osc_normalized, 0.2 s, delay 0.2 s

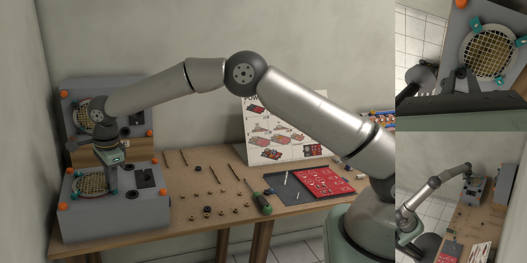R 721 20 156, 0 0 -100, 82 -58 0, 23. Base. Camera 295 597 670, 26 -85 -45, -95 -31 4

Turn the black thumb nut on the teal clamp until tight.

[-0.001, 0.000, -0.002, 0.001, 0.000, -0.645, 1.00, 0.000, 0.000, 0.000]
